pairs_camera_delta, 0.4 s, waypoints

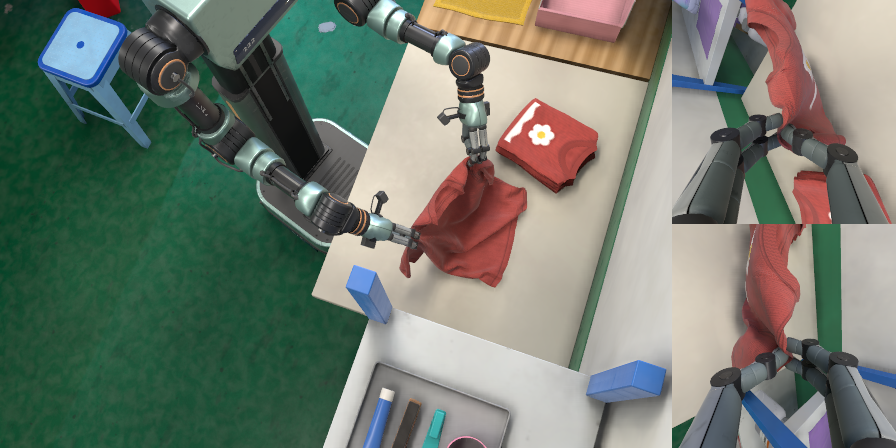R 174 38 1503, 79 26 55, 55 8 -83, 0, tips 0 -4 142, 12 7 144, -12 7 145. L 329 -156 1536, 14 88 46, -22 -43 88, 0, tips 0 4 142, 12 -8 145, -12 -6 144. Base. Camera 1695, -16 -29 -94

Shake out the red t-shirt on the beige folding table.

R: position x=-5 y=-2 z=+6 rotation rx=-0.1 ry=+0.0 rz=-0.4 thumb thumb_x=+0 thumb_y=+16 thumb_z=-9 index index_x=+0 index_y=-14 index_z=-6 middle middle_x=+0 middle_y=-15 middle_z=-7 | L: position x=-4 y=-2 z=+6 rotation rx=+0.1 ry=+0.7 rz=+0.3 grip=+1 thumb thumb_x=+0 thumb_y=-16 thumb_z=-9 index index_x=+0 index_y=+16 index_z=-7 middle middle_x=+0 middle_y=+13 middle_z=-6 | base forward=+1 left=+0 turn_left=+0.0
